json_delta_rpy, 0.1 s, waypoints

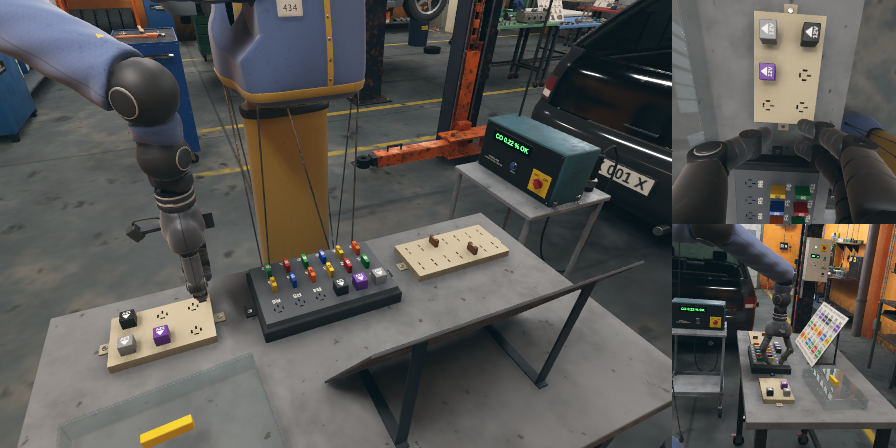R 658 -425 108, -1 0 -100, -100 3 1, 29, tips 0 -27 177, 15 26 178, -15 25 178. Base. Camera 1257 -403 620, -75 33 -57, 40 92 0

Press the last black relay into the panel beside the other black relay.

{"arm": {"position": {"x": -26.0, "y": -97.6, "z": -0.7}, "rotation": {"roll": 0.2, "pitch": 0.7, "yaw": -0.1}, "thumb": {"thumb_x": 0.0, "thumb_y": 0.1, "thumb_z": 0.1}, "index": {"index_x": 0.0, "index_y": -0.1, "index_z": 0.1}, "middle": {"middle_x": 0.0, "middle_y": 0.1, "middle_z": -0.1}}, "base": {"forward": -0.1, "left": 0.3, "turn_left": 0.0}}
